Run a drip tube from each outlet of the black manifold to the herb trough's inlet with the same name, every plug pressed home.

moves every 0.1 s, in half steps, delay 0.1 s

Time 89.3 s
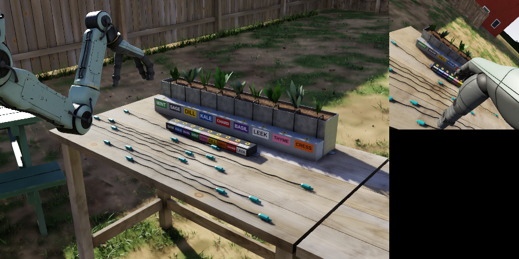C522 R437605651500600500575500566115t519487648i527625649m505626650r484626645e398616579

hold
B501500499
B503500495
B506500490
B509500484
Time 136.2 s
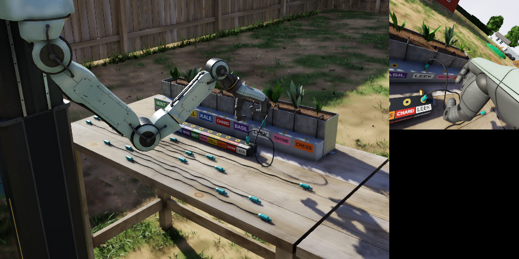C522 R552644632509599508599491508028t522523629i522589630m508552589r486548580e451638594

R491520444519584506500
R487522441516584501500
R484522438514582496500
R480522437513582492500
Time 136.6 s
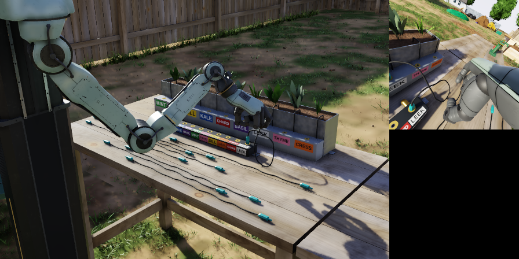C522 R550647622512598516588497453028t522523629i522589630m508552589r486548580e448640595

R476522436513584487500
R473522433510584482500
R467524433509582480500
R458526434507580477500
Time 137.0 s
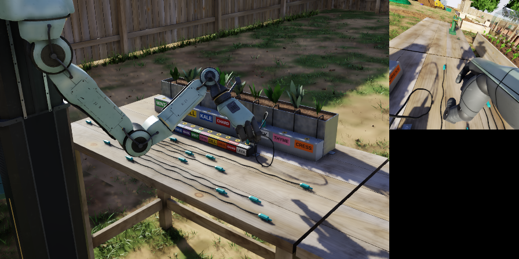C522 R545652605535593511534498406028t522523629i522589630m508552589r486548580e443643595

R456528440503574478500
R463524457501556484500
R475516473501536490500
hold
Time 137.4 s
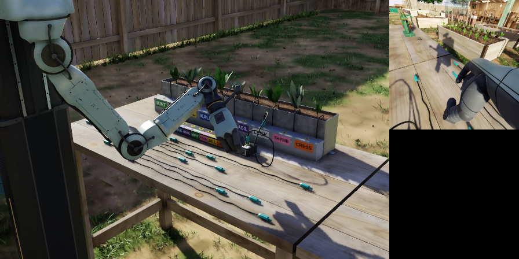C522 R537656593551586493486500401028t522523629i522589630m508552589r486548580e439646594

R497504497
R500502500499500502500
hold
B499500500
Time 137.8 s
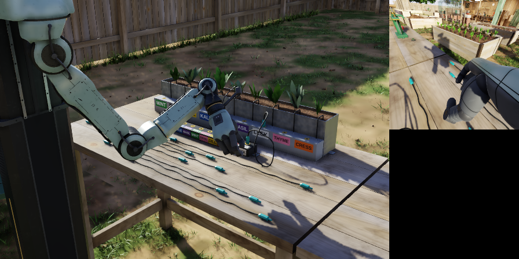C522 R537657592551586491482500402028t522523629i522589630m508552589r486548580e439646594

B492500500
B481500500
B469500500
B460500500
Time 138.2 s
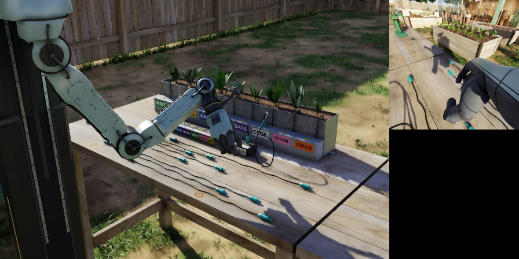C522 R533658595550586491482500402028t522523629i522589630m508552589r486548580e436646597

B452500499
B447500499
B445500499
B446500500
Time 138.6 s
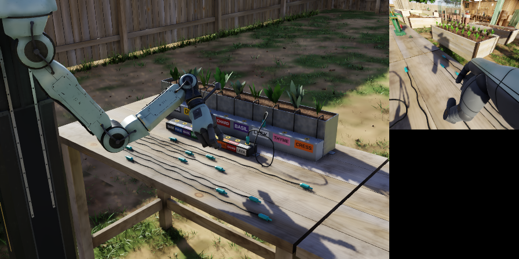C522 R517657610550586491482500402028t522523629i522589630m508552589r486548580e421646611

B449500500
B455500500
B464500499
R503502497500500500500 B474500499
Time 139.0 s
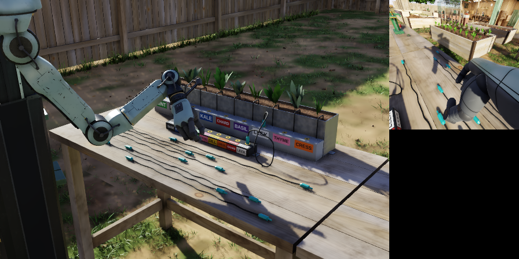C522 R501657626551586490482500402028t522523629i522589630m508552589r486548580e405646626

R503502497 B484500500
hold
hold
hold
